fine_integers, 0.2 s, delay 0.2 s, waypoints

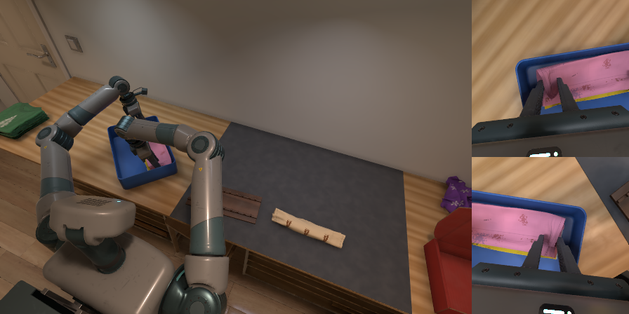R 508 247 946, 23 -11 -97, -64 -77 -7, 32. L 677 418 951, 10 -25 -96, -67 -73 12, 32. Base. Camera -41 -351 1820, 63 25 -74, 40 -92 3
50803,24729,94580,29067,-10610,3968,3185,67654,41829,95132,27376,-10386,2768,3224,0,0,0

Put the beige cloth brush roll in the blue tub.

49887,24327,95580,29102,-10458,3978,3565,68369,42689,95632,27406,-10343,2788,3590,-2,-22,1
